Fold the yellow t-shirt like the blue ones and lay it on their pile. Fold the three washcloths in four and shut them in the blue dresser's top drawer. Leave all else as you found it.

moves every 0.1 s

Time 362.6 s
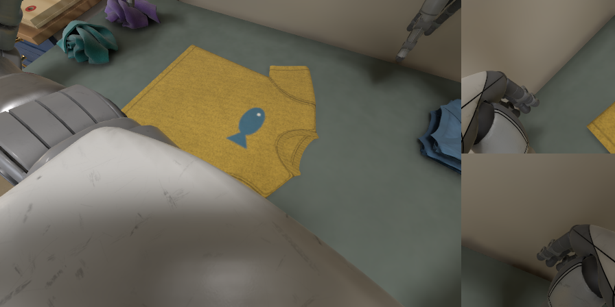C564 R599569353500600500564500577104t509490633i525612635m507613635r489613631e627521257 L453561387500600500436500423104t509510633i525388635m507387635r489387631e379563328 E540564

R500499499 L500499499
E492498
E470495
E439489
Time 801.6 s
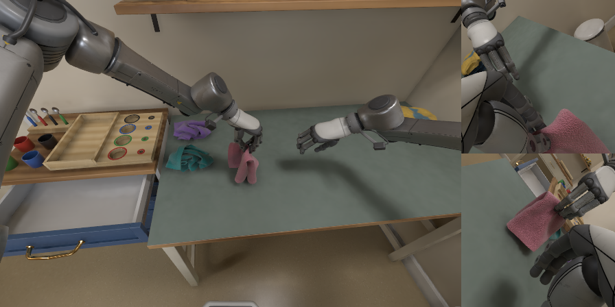C546 R572623371485595529401486493042t514521634i525580635m507580635r489580631e639549288 L512614364499600506400499504000t518454633i521437636m505440635r489445631e426516327 E500546

L459484483t504467482
L456484482501499500500t504467482
L456486484501498500500t504467482
L457487485t504467482
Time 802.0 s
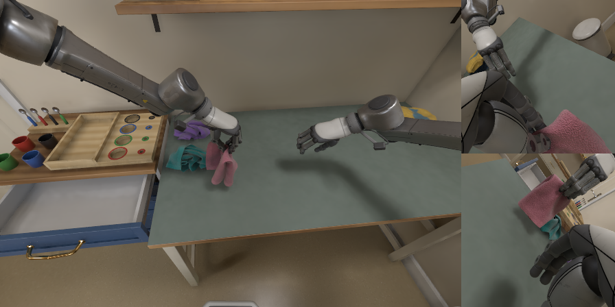C546 R572622371485595529401487493042t514521634i525580635m507580635r489580631e639549289 L494608358500600508400500502000t518454633i521437636m505440635r489445631e410509320 E500546

L457488484500499500500t504467482
L456489484500499500500t504467482
L456490485500499501500t504467482
L455492486500498501500t504467482
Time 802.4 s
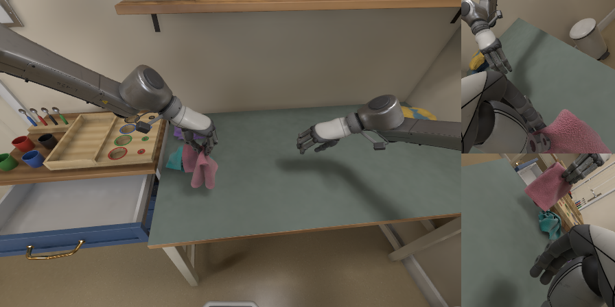C546 R572622371485595529401486493042t514521634i525580635m507580635r489580631e639549289 L476604351500600509400500500000t518454633i521437636m505440635r489445631e394505310 E500546

L456493486t504467482e465501474
L455495486501499500500t504467482e461510473
L455498487t504467482e460516472
L455499488500499501500t504467482e463519472
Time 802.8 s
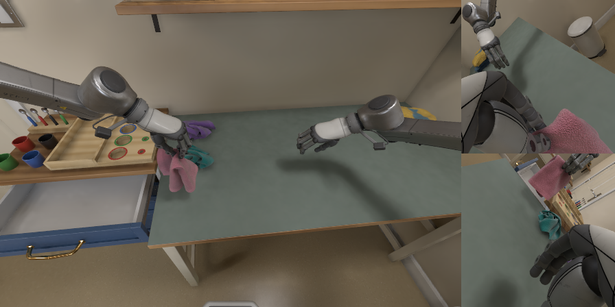C546 R572623371485595529401487493042t514521634i525580635m507580635r489580631e639549289 L458602346500599511400500499000t518454633i521437636m505440635r489445631e378507298 E500546

L454501488t504467482e465522471
L454501489t504467482e469519470
L454502489499499502500t504467482e476512471
L454503489t504467482e478513471
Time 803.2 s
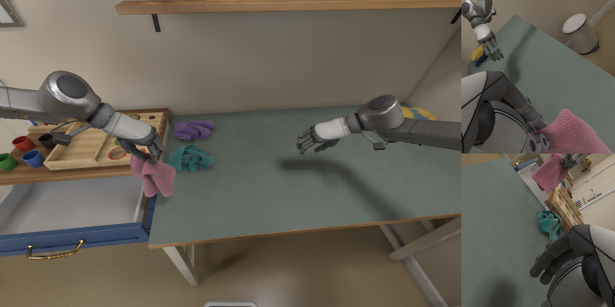C546 R572623371485595529401487493042t514521634i525580635m507580635r489580631e639549289 L441603342499599511400499498000t518454633i521437636m505440635r489445631e364514283 E500546

L454504489t504467482e480513471
L454504490t504467482e483511472
L455504491500500501500t504467482
L455505491500500502500t504467482
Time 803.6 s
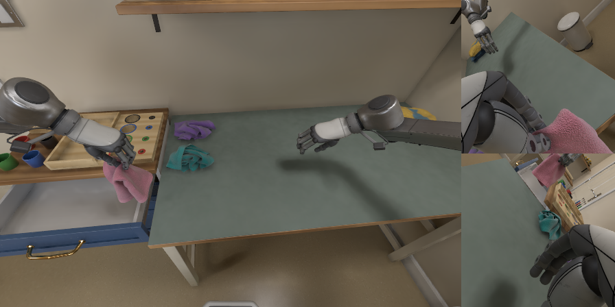C546 R572623371485595529401487493042t514521634i525580635m507580635r489580631e640549289 L419605338498599511400498498000t518454633i521437636m505440635r489445631e356519270 E500546

L455505490t504467482
L455505491t504467482
L455506491500500502500t504467482
L455506492t504467482
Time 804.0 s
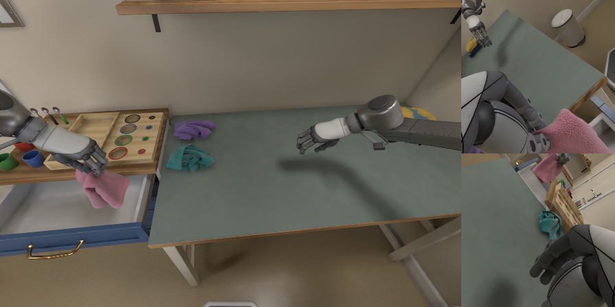C546 R572623371485595529401487493042t514521634i525580635m507580635r489580631e639550289 L399608335496599511400496498000t518454633i521437636m505440635r489445631e352522260 E500546

L455505492t504467482
L456505493499499502500t504467482
L456505493t504467482
L455506493t504467482
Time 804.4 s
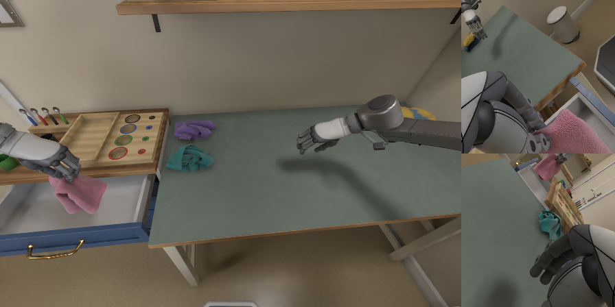C546 R572623371485595529401487493042t514521634i525580635m507580635r489580631e639550289 L383610332495599510400495498000t518454633i521437636m505440635r489445631e350523254 E500546

L454506494t504467482
L454506494500500502500t504467482
L454506494t504467482
L453506494500499502500t504467482
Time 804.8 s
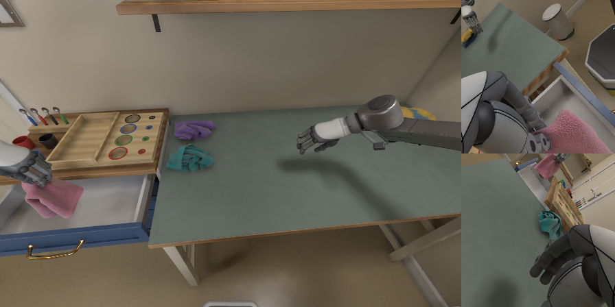C546 R572623371485595529401487493042t514521634i525580635m507580635r489580631e640550289 L362613330494599510400494498000t518454633i521437636m505440635r489445631e349525252 E500546

L454507495500499502500t504467482
L454508495t504467482m501511495
L454509495500500502500t504467482
L455509496500500503500t504467482
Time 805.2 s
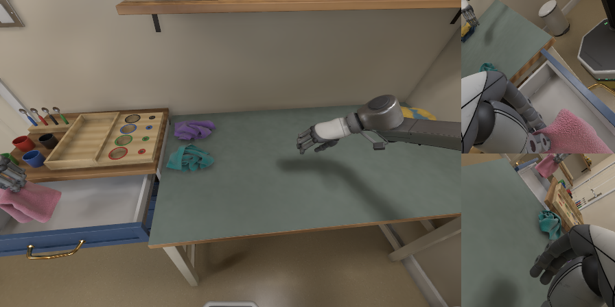C546 R572623371485595529401487493042t514521634i525580635m507580635r489580631e640550289 L340617328492599510400493498000t518454633i521437636m505440635r489445631e349528255 E500546

L457510496t504467482
L458512496t504467482
L460513496500499502500t504467482
L463515496t504467482
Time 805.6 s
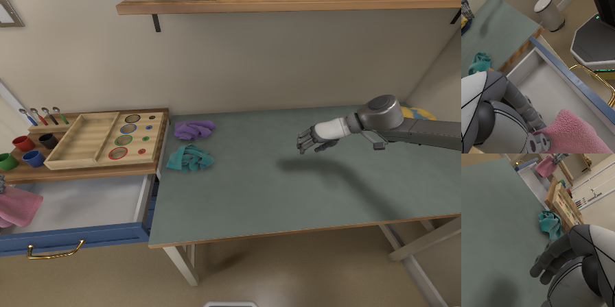C546 R572623371485595529401487493042t514521634i525580635m507580635r489580631e640550289 L322623326491599509400491497000t518454633i521437636m505440635r489445631e350536263 E500546

L466520496500500503500t504467482
L469527496500500504500t504467482
L479523497t504467482
L491511499t504467482
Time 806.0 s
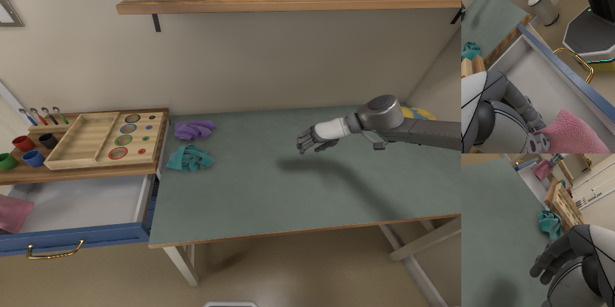C546 R572622371485595529401487493042t514521634i525580635m507580635r489580631e640549289 L310632325489599510401489498000t518454633i521437636m505440635r489445631e351551271 E500546

Lt504467482
Lt504467482
Lt504467482
Lt504467482
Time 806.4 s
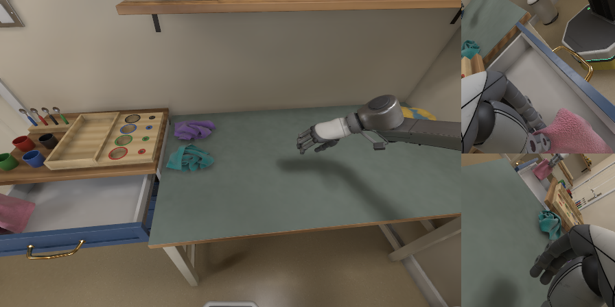C546 R572623371485595529401487493042t514521634i525580635m507580635r489580631e640550289 L310632325488599509401488498000t518454633i521437636m505440635r489445631e351552271 E500546

L501500499t504467482
Lt504467482
Lt504467482
Lt504467482
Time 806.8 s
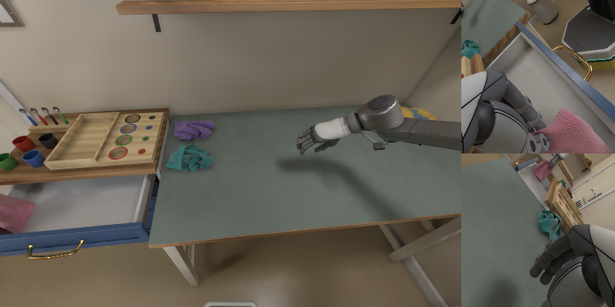C546 R572623371485595529401487493042t514521634i525580635m507580635r489580631e640549289 L310632325488599509401488498000t518454633i521437636m505440635r489445631e351552271 E500546

Lt504467482
Lt504467482
Lt504467482
Lt504467482
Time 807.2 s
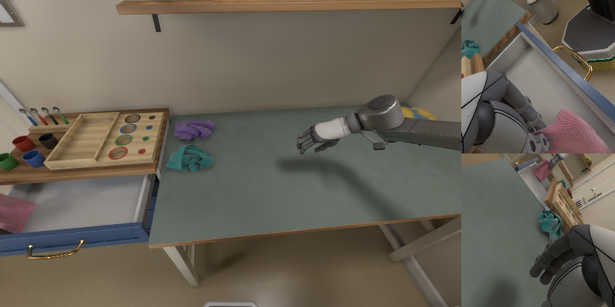C546 R572623371485595529401487493042t514521634i525580635m507580635r489580631e640549289 L310632325488599509401488497000t518454633i521437636m505440635r489445631e351552271 E500546

Lt504467482
Lt504467482
Lt504467482
L504502500501499501500t504467482
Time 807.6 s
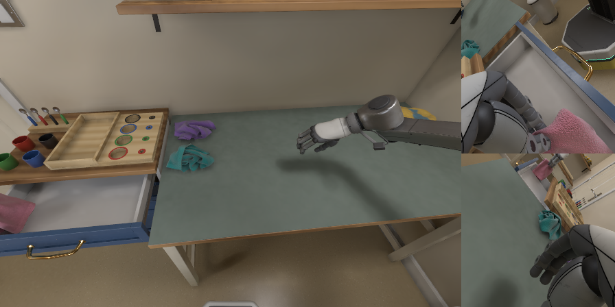C546 R572623371485595529401487493042t514521634i525580635m507580635r489580631e640549289 L310633325488599509401488497000t518454633i521437636m505440635r489445631e351552271 E500546

L506508501501499502500t504467482
L508510502500500503500t504466482
L510510502500500503500t504466482
L512508502t504466482
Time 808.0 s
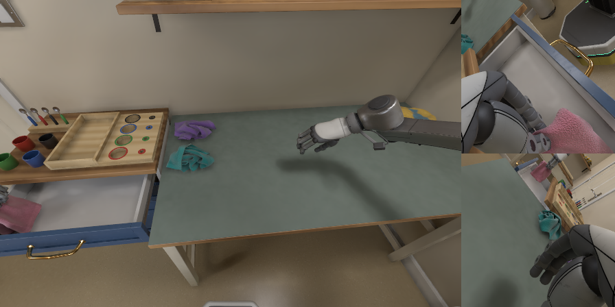C546 R572623371485595529401487493042t514521634i525580635m507580635r489580631e640549289 L313637327484598510401484497000t518454633i521437636m505440635r489445631e351550270 E500546

L513506502501499502500t504467482
L514506501500499503500t504467482
L515505501500500503500t504467482
L514505501500500503500t504466482
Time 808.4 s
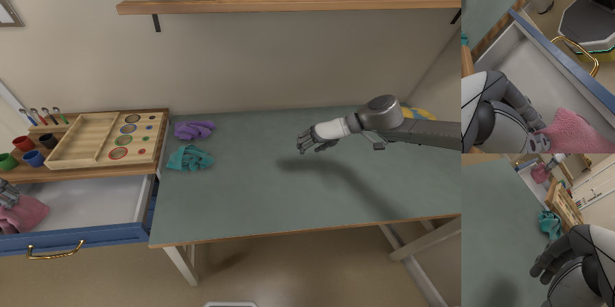C546 R572623371485595529401487493042t514521634i525580635m507580635r489580631e640550289 L319640328480598510402480497000t518454633i521437636m505440635r489445631e350545268 E500546

L514507500500499504500t504466482
L513508501500499504500t504466482
L513507501500499504500t504466481
L512508501500500504500t504466481i500525489
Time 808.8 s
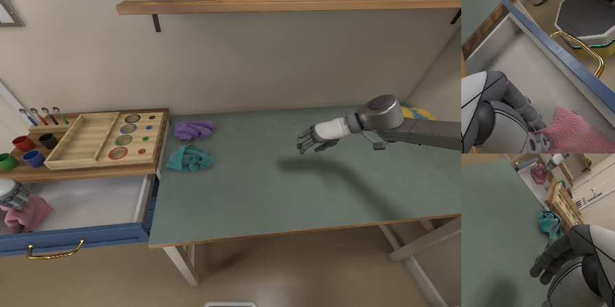C546 R572623371485595529401487493042t514521634i525580635m507580635r489580631e640550289 L324644328474596509403474495000t518454633i521437636m505440635r489445631e350543267 E500546

L512509501499500504500t504466481
L512509501499499504500t504466481
L512509501499499504500t504466481m500512494
L511510500500500504500t504466481e502499507
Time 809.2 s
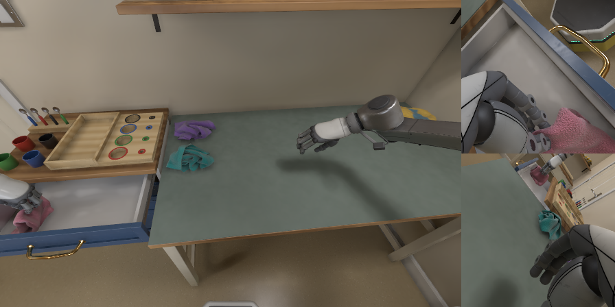C546 R572623371485595529401487493042t514521634i525580635m507580635r489580631e640549289 L328649329468595507405468495000t518454633i527438636m506440635r489445631e350542267 E500546

L511510500500500504500t504466481
L511509501499500504500t504466481
L511510501499500504500t504466481e501505503
L510510501499500504500t504466481
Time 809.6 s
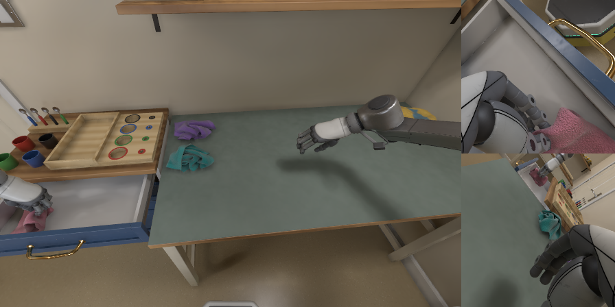C546 R572622371485595529401487493042t514521634i525580635m507580635r489580631e640549289 L332654330463593506407463495000t518454633i527438636m506440635r489445631e351542269 E500546

L510511500499500504500t504466481
L510511501500500504500t504466481
L510511500500500505500t504466481
L509511500499500505500t504466481
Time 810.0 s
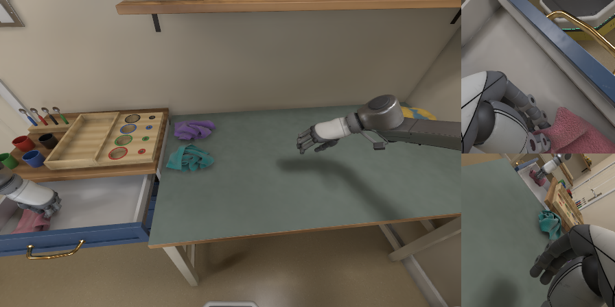C546 R572622371485595529401487493042t514521634i525580635m507580635r489580631e640549289 L336659330456590505410457495000t518454633i527439636m506440635r489445631e351543271 E500546

L509511500499500505500t504466481
L509512500499500505500t504466481
L509512500499500505500t504466481e503508509
L506507500500500504500t504466481e502506506
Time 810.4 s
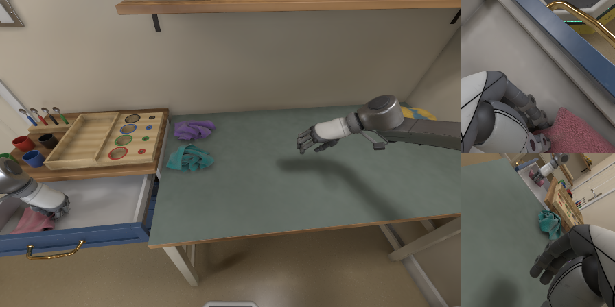C546 R572623371485595529401487493042t514521634i525580635m507580635r489580631e640550289 L339664330450587504413450496000t518454633i527439636m506440635r489445631e353545274 E500546

L503502499500500502500t504466481e501505504
Lt504466481
Lt504466481
Lt504466481
Lt504466481
L499499499t504466481
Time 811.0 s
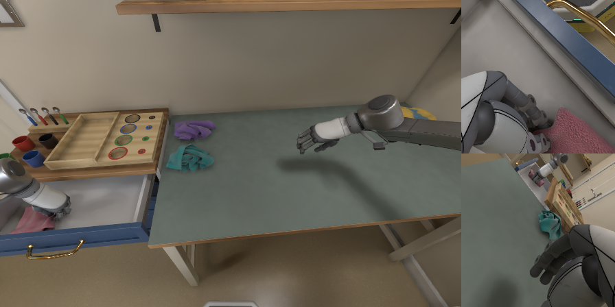C546 R572622371485595529401487493042t514521634i525580635m507580635r489580631e640549289 L339665330449586504414450496000t518454633i527439636m506440635r489445631e353545275 E500546

L496499499t504466481
L493499500t504466481
L492499500t504466481
L491498500t504466481
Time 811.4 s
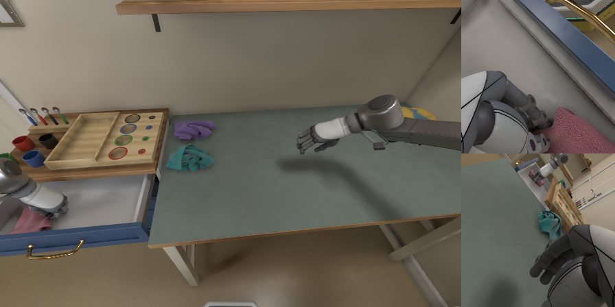C546 R572622371485595529401487493042t514521634i525580635m507580635r489580631e640549289 L336665331450586504414450496000t518454633i527439636m506440635r489445631e353546274 E500546

L492498500t504466481
L492499500500500500500t504466481
Lt504466481
Lt504466481
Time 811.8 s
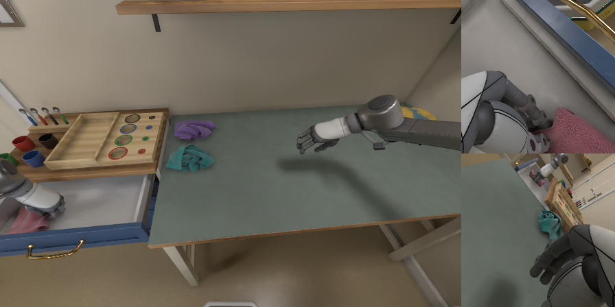C546 R572622371485595529401487493042t514521634i525580635m507580635r489580631e640549289 L333665331450586504413450496000t518454633i527439636m506440635r489445631e352547274 E500546

Lt504466481
Lt504466481
L500498499t504467482i494522490m500511495
L500497499499500500500t502478490i496514494m500507497r500497500
L500496499t500495498i496505498m500502499r500495500
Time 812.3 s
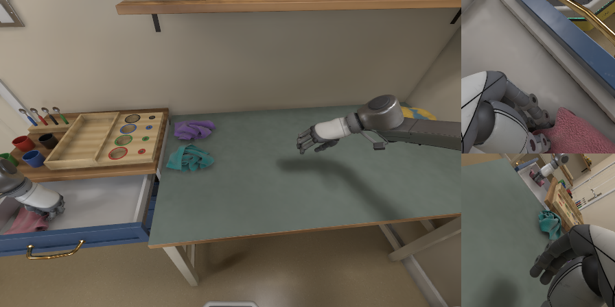C546 R572622371485595529401487493042t514521634i525580635m507580635r489580631e640549289 L333664331450587503413450496000t518455633i528439636m506439635r489443631e352547274 E500546

L501496499t498509501i497497500m500496500r500491500
L501495499t499506501i497500500m501499500r500495500
Lt499508501i498497500m501497500r500495500
L500497500t498510500i498493499m501494499r500494500
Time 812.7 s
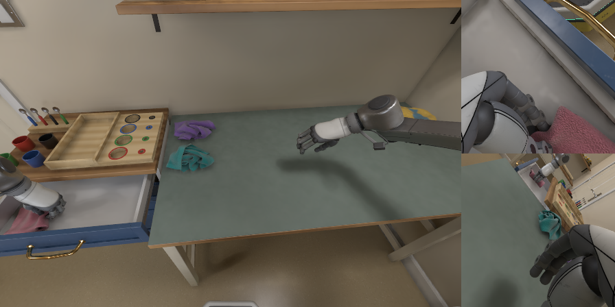C546 R572622371485595529401487493042t514521634i525580635m507580635r489580631e640549289 L333663331450586503413450496011t516463634i525436636m507436636r489436631e352546274 E500546

Lt498511500i499490499m500490499r500491500
L501498499t499507500i500492500m500493500r500492500
Lt500502500i501496501
hold
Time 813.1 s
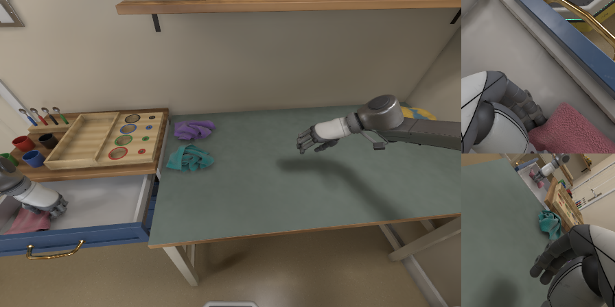C546 R572622371485595529401487493042t514521634i525580635m507580635r489580631e640549289 L333663331450586503413450496029t515472634i525427636m507427635r489427631e352546274 E500546

hold
L512491501t500501500m500499500r500499500
L522483501501500499500
L524476500502501495500t500502500i500499500m500498500r500498500
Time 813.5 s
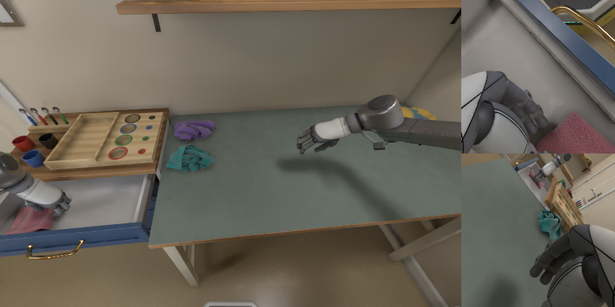C546 R572623371485595529401487493042t514521634i525580635m507580635r489580631e640549289 L339658331451587504413451496029t515472634i525427636m507426635r489426631e352542273 E500546

L519473497502501491500t500501500m500499500r500499500
L516470496503501489500t500502500i500498500m500498500r500498500
L514469496503500489500t500501500m500499500r500499500
L515469496502500489500t500502500i500498500m500498500r500498500
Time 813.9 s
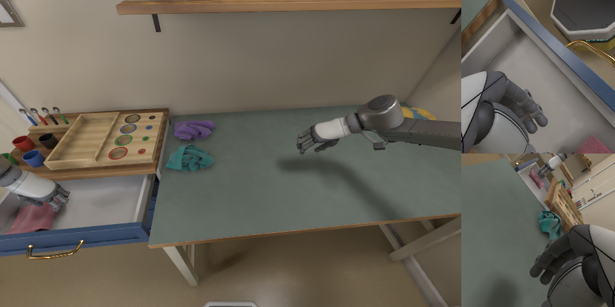C546 R572622371485595529401487493042t514521634i525580635m507580635r489580631e640549289 L346646330465593508407465495033t515474634i525425636m507425635r488424631e350536265 E500546

L517471496502501490500t500501500m500499500r500499500
L519473496502501490500t500502500m500499500r500499500
L520475496502501490500t500501500
L521475496502501491500t500501500i500499500m500499500r500499500
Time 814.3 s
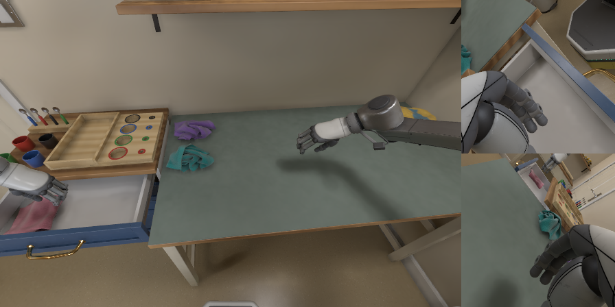C546 R572623371485595529401487493042t514521634i525580635m507580635r489580631e640549289 L355635329478597511402479496035t514475634i525424636m507423635r488423631e349532258 E500546

L522476496501501491500t500501500
L524477496501502490500i500498500m500499500r500499500
L525479496502502490500t500501500
L526480496502501491500t500501500m500499500r500499500
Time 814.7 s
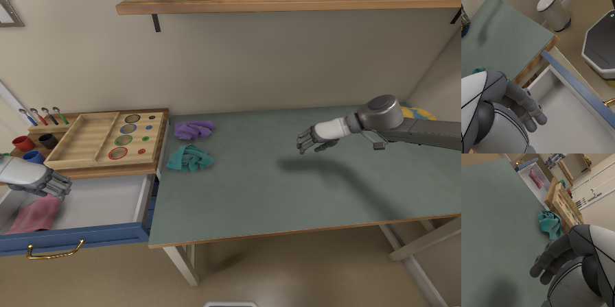C546 R572623371485595529401487493042t514521634i525580635m507580635r489580631e640549289 L364627328490599514400491498038t514476634i525422636m507422635r488422631e349529252 E500546

L525481495501501491500t500501500
L516488497
hold
L500499499500500499500
